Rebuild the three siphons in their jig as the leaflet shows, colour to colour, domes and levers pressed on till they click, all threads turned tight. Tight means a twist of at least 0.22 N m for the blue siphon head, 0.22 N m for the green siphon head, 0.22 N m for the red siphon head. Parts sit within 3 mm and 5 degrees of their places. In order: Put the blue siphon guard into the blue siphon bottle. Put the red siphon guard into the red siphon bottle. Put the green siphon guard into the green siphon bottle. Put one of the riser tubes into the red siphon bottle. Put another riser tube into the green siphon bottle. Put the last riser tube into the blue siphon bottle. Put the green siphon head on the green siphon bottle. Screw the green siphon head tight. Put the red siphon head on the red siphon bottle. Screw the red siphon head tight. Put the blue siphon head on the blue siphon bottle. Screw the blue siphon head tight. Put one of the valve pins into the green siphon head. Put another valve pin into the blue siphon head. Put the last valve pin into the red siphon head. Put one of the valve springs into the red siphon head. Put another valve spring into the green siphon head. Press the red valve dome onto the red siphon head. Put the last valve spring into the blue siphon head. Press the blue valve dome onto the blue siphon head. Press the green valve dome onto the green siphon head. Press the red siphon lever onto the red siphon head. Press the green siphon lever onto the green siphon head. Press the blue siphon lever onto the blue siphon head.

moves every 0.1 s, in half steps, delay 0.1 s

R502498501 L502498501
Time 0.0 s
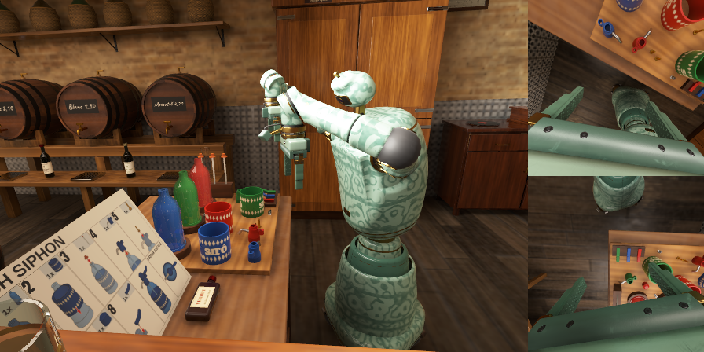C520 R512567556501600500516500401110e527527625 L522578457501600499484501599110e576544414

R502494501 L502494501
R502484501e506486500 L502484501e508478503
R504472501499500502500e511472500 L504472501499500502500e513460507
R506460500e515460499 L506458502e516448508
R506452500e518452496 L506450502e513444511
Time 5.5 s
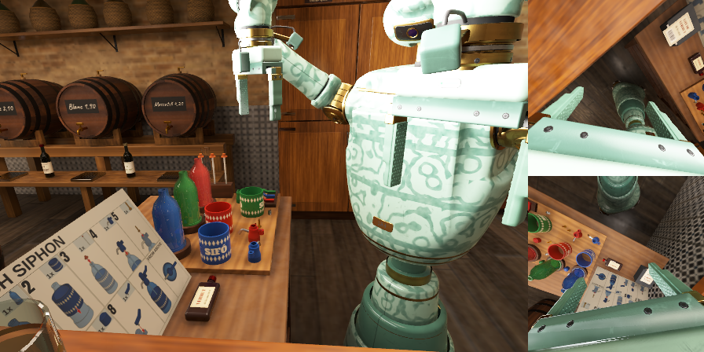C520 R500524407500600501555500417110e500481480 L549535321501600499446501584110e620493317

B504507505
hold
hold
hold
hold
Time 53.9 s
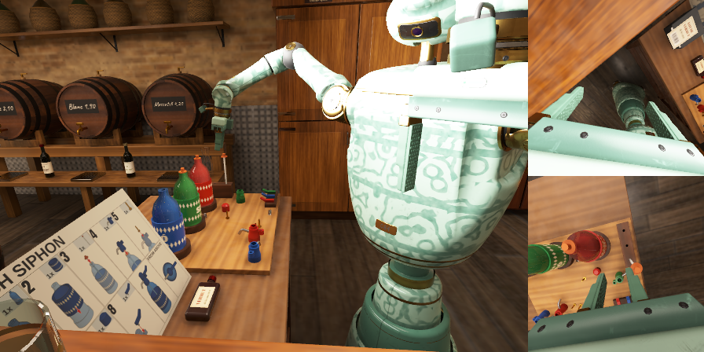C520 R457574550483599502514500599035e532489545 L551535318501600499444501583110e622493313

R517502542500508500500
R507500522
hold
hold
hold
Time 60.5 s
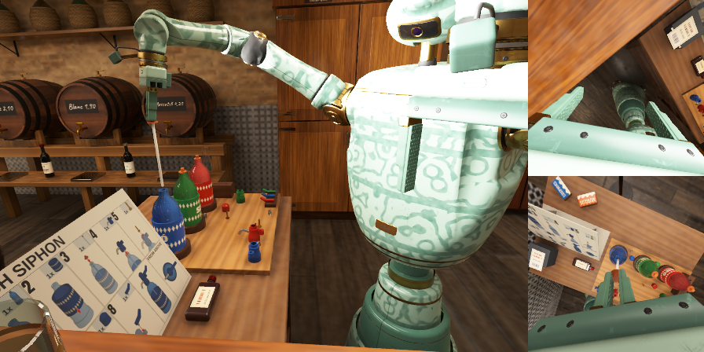C520 R429530451486599493451500587011e497485494 L551535318501600499444501583110e622493313

R500518500
R500524500
R500528500
R502546501
R502566501
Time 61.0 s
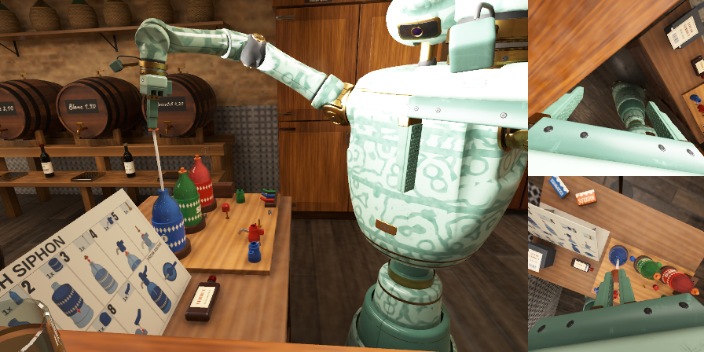C520 R428536451486599493451499587011e497486495 L551535318501600499445501583110e622493313

R500584500
R499592502e484540522
R502594501
R502592501
R502586501
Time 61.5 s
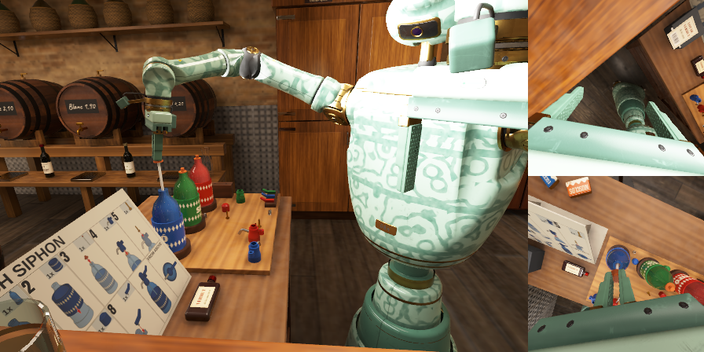C520 R429559451486599493451500587011e493495500 L551535318501600499445501583110e622493313

R502578501
R500558500
R500540500
R502526501
R502520501
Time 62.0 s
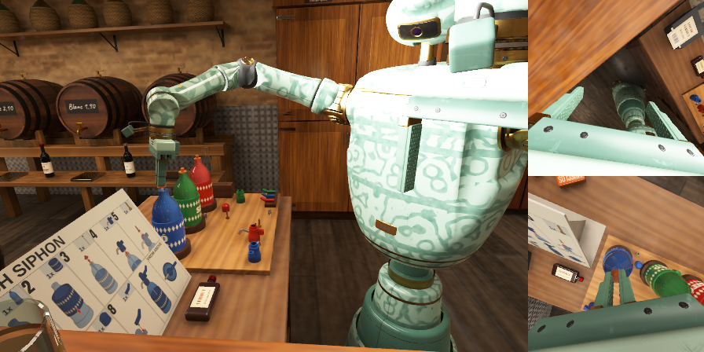C520 R429576451486599493451500587011e490502500 L551535318501600499445501583110e622493313

hold
R500502500500500500521
hold
hold
hold
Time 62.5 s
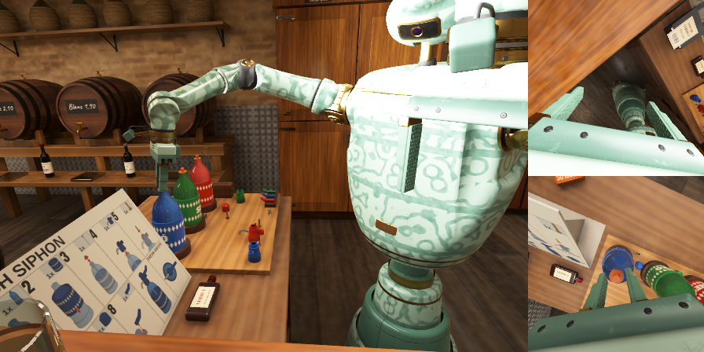C520 R429578451486599492451500587032e490503500 L551535318501600499445501583110e622493313

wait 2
R502476501
R503454503500498500500
R509448516500490500500e511484523
R518460534501480498500
R528492559503466499500
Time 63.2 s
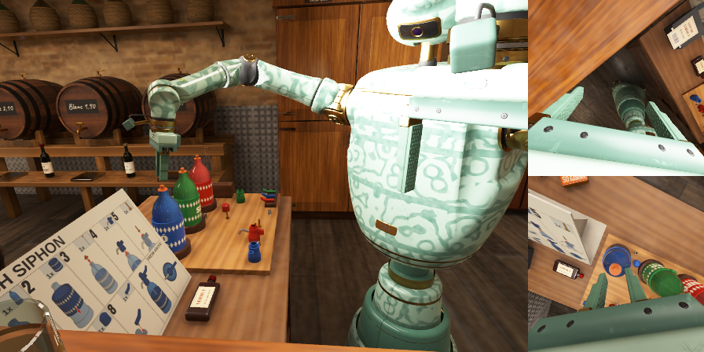C520 R430569453486599492447500585032e491500502 L551535318501600499445501583110e622493313

R539524582505452498503
R549546597506442496500
R554552606506436496500
R555554608506436496500
R557554609506436496500e548566593
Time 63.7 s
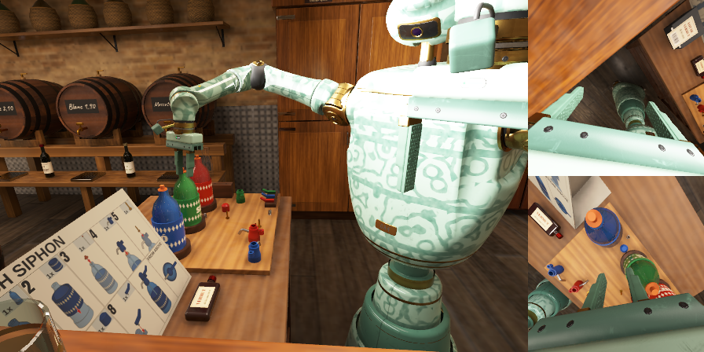C520 R442577476493599490414499550035e499504523 L551535318501600499445501583110e622493313

R557552611506436496500e556582589
R556554613507434498500e564620584
R556556606507434498500e572654567
R557558605507434498503e578642549
R555558608509436499500e579596536
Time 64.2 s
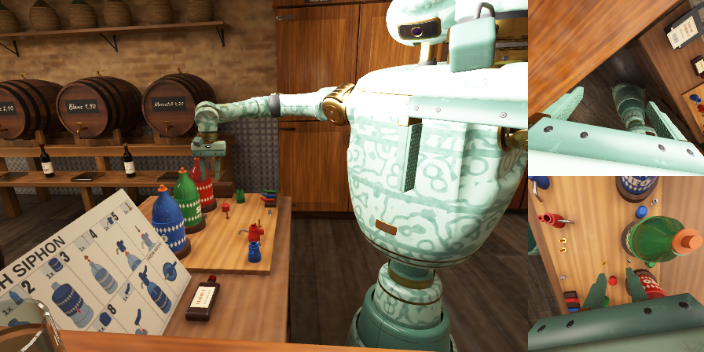C520 R456591503499600492400499493037e515532546 L551535318501600499444501583110e622493313

R556554613508436501500
R554552612508436501500
R553550610508438501500
R545546596508446501500
R536536578508456501500
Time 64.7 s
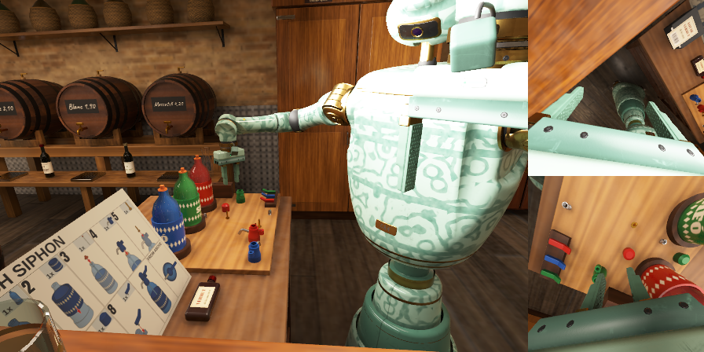C520 R470605531501600497420499440038e537549554 L551535318501600499445501583110e622493313

R526526558506468500500
R518516538504478501500
R508508520502490501500
hold
hold
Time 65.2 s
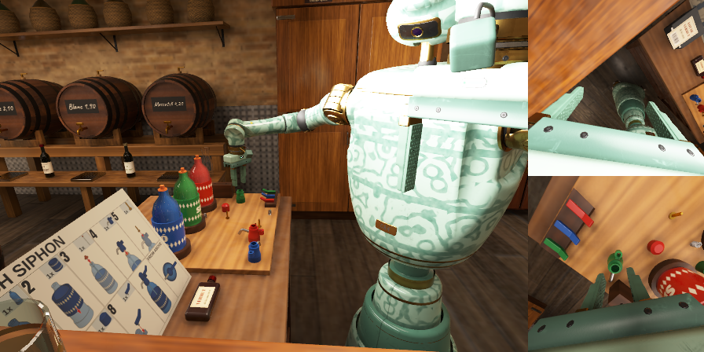C520 R475610542500600500435500424038e545549557 L551535318501600499444501583110e622493313

R502500501
hold
hold
hold
R502518501500498500490
R504536501
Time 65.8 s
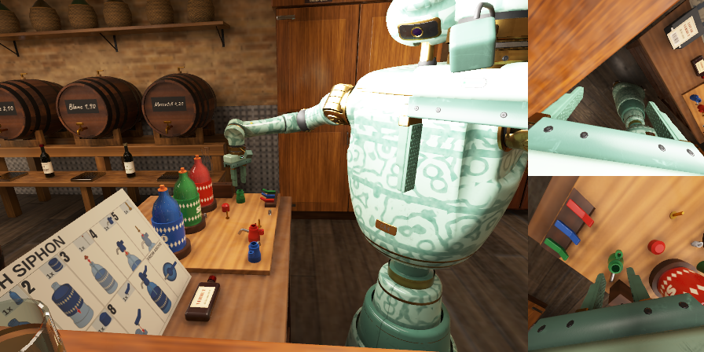C520 R475610542501600500435500424038e545549557 L551535318501600499445501583110e622493313

R502540501e503524492
R502534501e502518494
R502520501e501512496
Re501506498
R500500500
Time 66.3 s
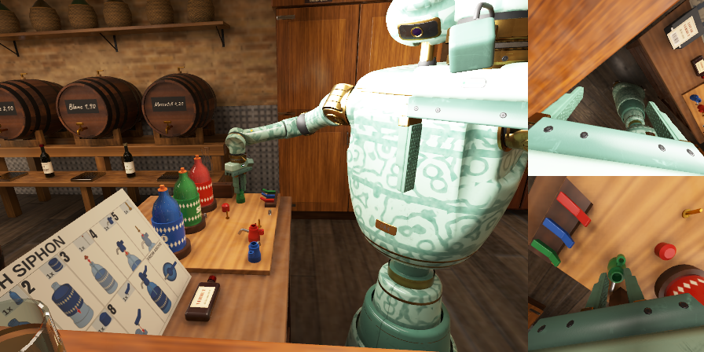C520 R476618542501600500436501424028e546553556 L551535318501600499445501583110e622493313

hold
R500500500500500500472
hold
hold
hold
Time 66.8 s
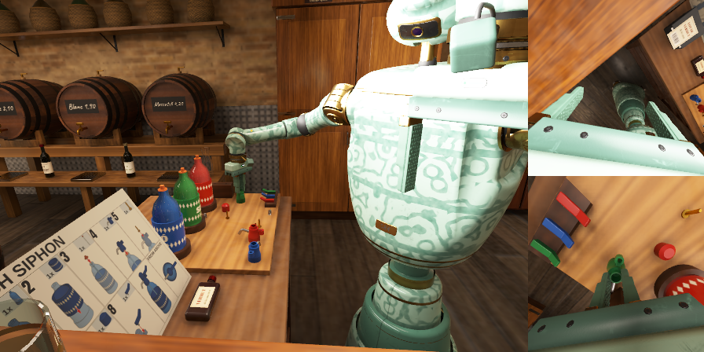C520 R476618542501600500436500424019e546553555 L551535318501600499444501583110e622493313

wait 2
R500478500
R500452500500502500500
R494426492500510500500
R486414478500522500500
R468414457500544500500
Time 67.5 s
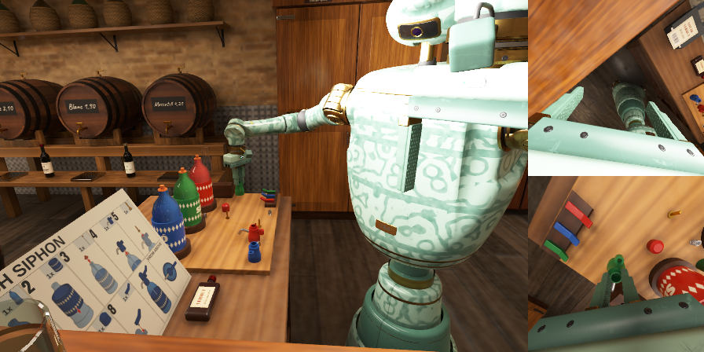C520 R475607541500600500432500427019e546550557 L551535318501600499445501583110e622493313

R453420439501564498500
R446424430501574498500
R447426428500576500500
R447426428499576502500
R447424428499576502500
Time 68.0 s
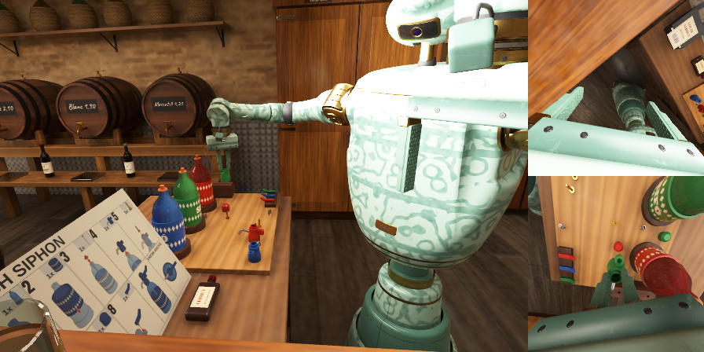C520 R462587525501600501402501479019e530541553 L551535318501600499445501583110e622493313

R446424430499578502500
R446424430499578502500
R448424431499576502500
R448426429499576502500
R451432434499572502500
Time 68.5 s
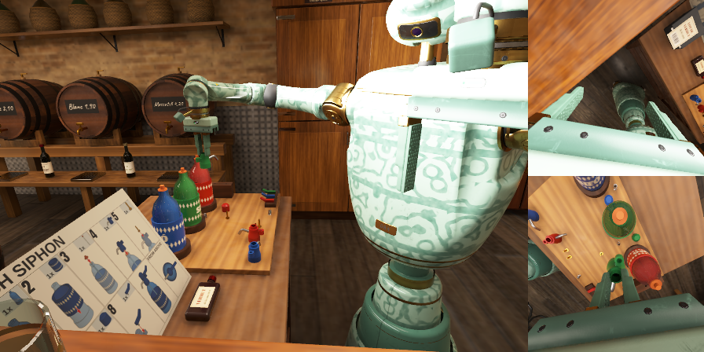C520 R448567506501600501412500547019e511523543 L551535318501600499445501583110e622493313

R455442440497564501500
R467466455497548501500
R479492469499532502500
R488512485499518502500
R495518496
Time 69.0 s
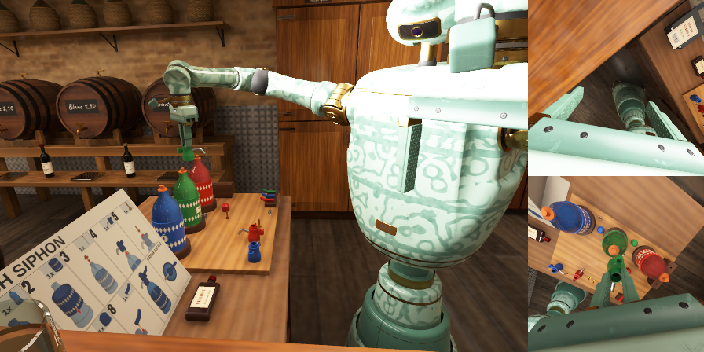C520 R439558494501600500442500581019e502509529 L551535318501600499445501583110e622493313

R500514500
hold
hold
hold
hold
R486504491500508500500
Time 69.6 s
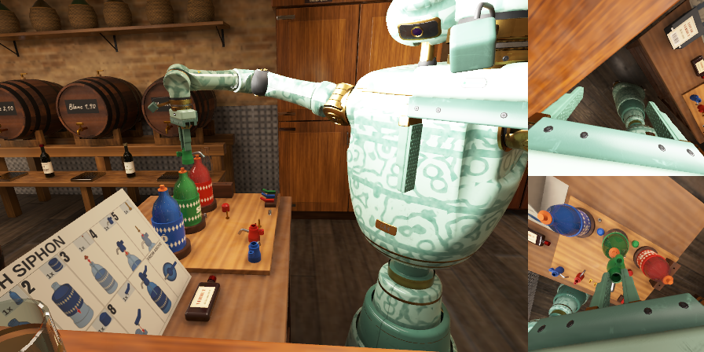C520 R438561494500600500443500582019e501510529 L551535318501600499444501583110e622493313

R474508483500514500500
R476514483500512500500
R487518489500506500500
R495522496
R500520500499502502500
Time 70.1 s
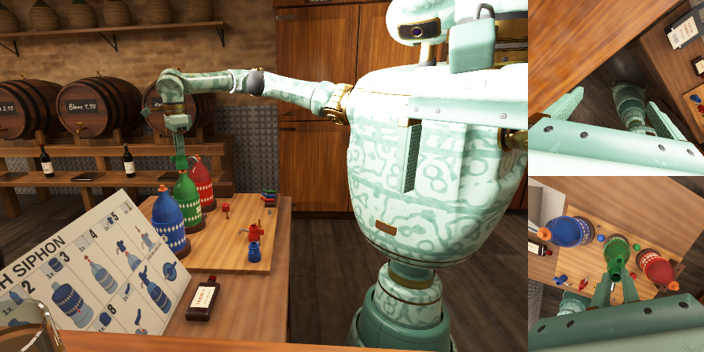C520 R434565490501600500449500586019e498510524 L551535318501600499445501583110e622493313

R501514503
R503506503500500500500
R501502503
R499500504
R498500499
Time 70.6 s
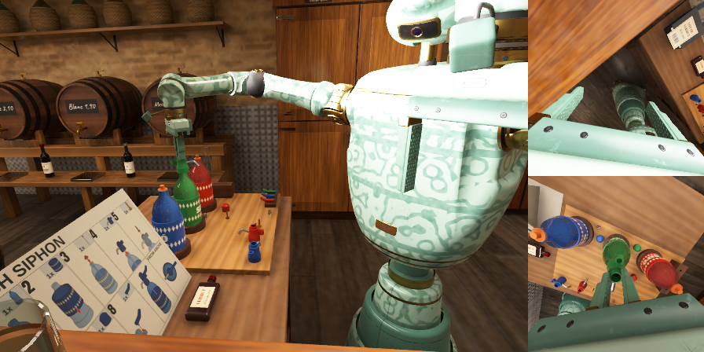C520 R434568491501600500450500586019e498511524 L551535318501600499444501583110e622493313

R499500497
R501502498
hold
R504504501
R502506501
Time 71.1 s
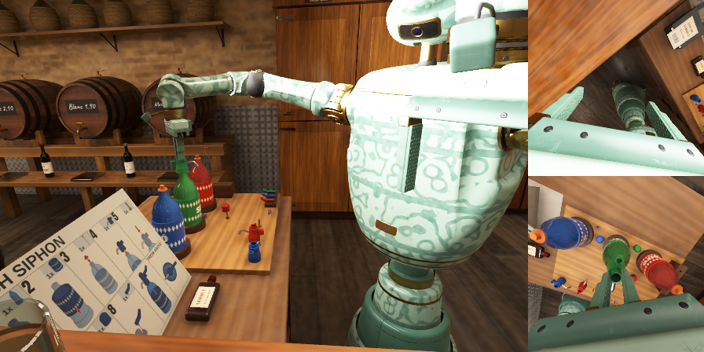C520 R433568491500600500450500586019e497511524 L551535318501600499444501583110e622493313

R502508501
R500504500500506500500
R502500501500542500500
R502500501500580500500
R500500500500598500500
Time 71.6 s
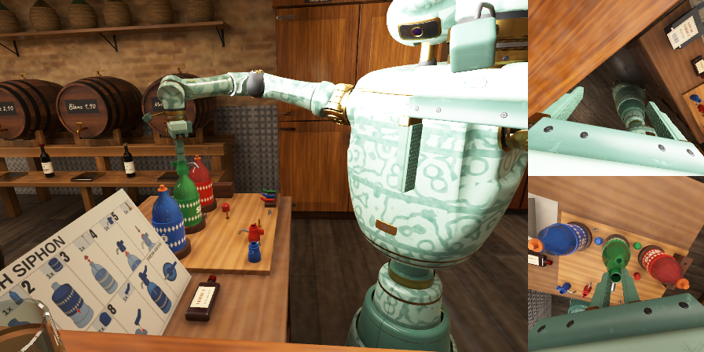C520 R434569491501600500468500595019e498511524 L551535318501600499445501583110e622493313

R500500500500600500500
R500500500500602500500
R500500500500602500500
R500500500500602500500
R503500499500602500500
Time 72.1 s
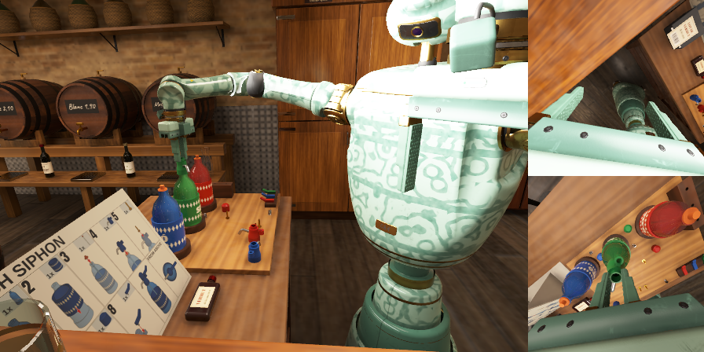C520 R434569491501600501556499583019e497511524 L551535318501600499445501583110e622493313

R503500499500602500500
R502500501500602500500
R500500500500602500500
R500500500500602500500
R501500498500602500500
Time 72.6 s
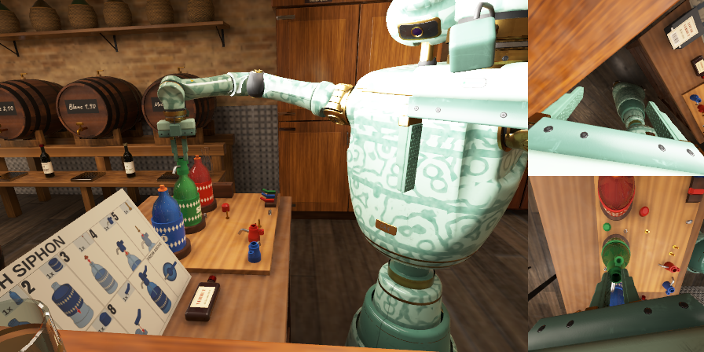C520 R434569491501600501600499504019e498511524 L551535318501600499445501583110e622493313

R503500499500602500500
R503500499500602500500
R500502500500602500500
R500502500500602500500
R501500498500596500500e499510502
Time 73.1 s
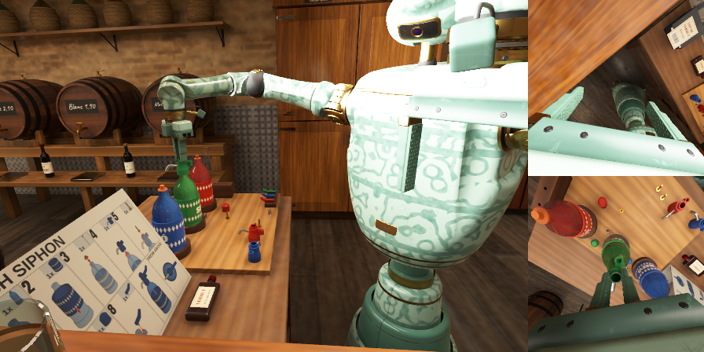C520 R434569491501600501562500422019e497511524 L551535318501600499445501583110e622493313

R500500500500560500500
R500500500500524500500
hold
hold
R500502500500498500517
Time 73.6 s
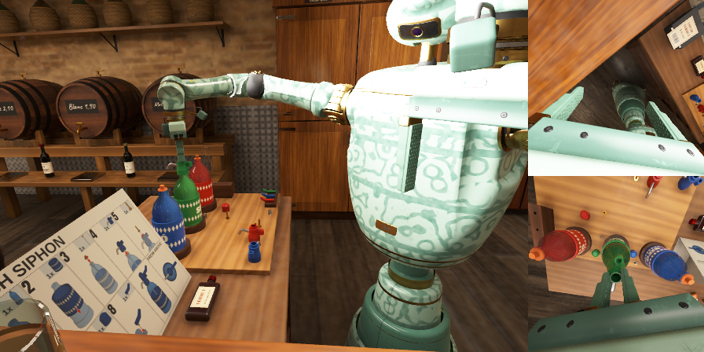C520 R434569491501600501530501405019e497512524 L551535318501600499445501583110e622493313

hold
hold
hold
R502498501499494502500
R500496500499456502500
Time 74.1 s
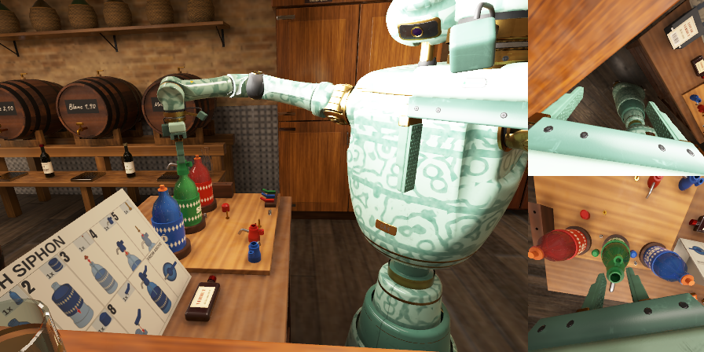C520 R434570491501600501531501405036e497512524 L551535318501600499444501583110e622493313

R499496502500416500500
R500496500500396500500
R500498500500392500500
R502498501500390500500e498500499
R502498501500390500500
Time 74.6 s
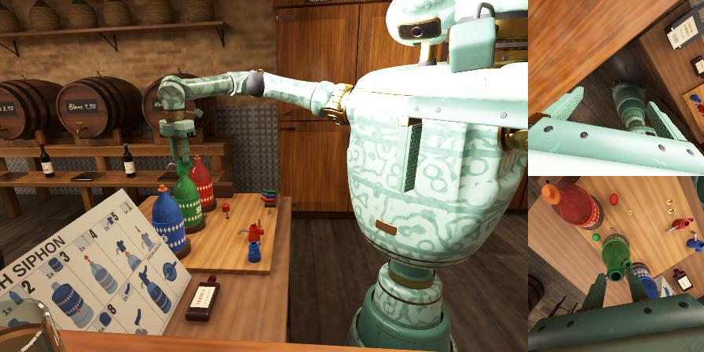C520 R434569491501600501590500456036e498511524 L551535318501600499445501583110e622493313

R500500500500390500500
R500500500500392500500
R502498501500392500500e500498500
R502498501500392500500
R501500503500390500500
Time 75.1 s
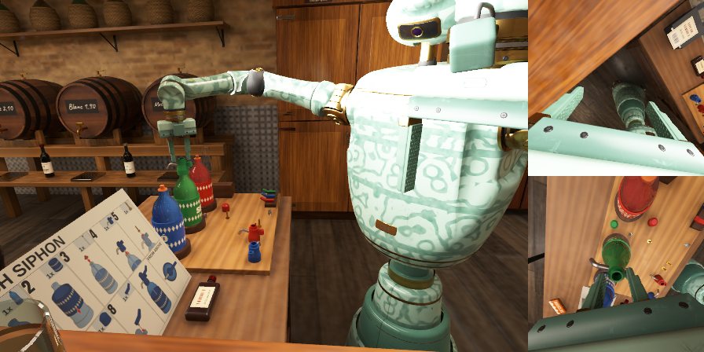C520 R434569491501600500586499551036e498510524 L551535318501600499444501583110e622493313

R500500500500390500500
R500498500500392500500e501496498
R500498500500392500500
R500498500500392500500
R500498500500390500500e502500501
